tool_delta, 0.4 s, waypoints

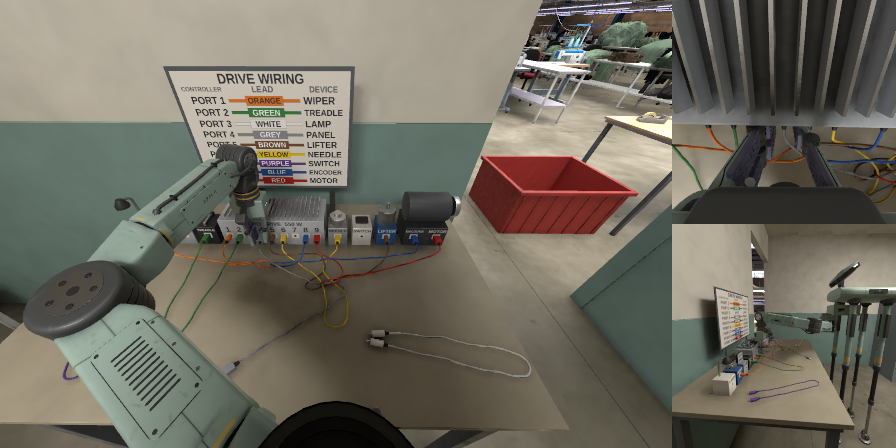R -230 485 519, 0 100 1, 100 0 1, 21. Base. Head 0 40. Camera 542, 0 64 77, 100 0 0

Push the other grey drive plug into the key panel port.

R489500467500500500501 B500501500
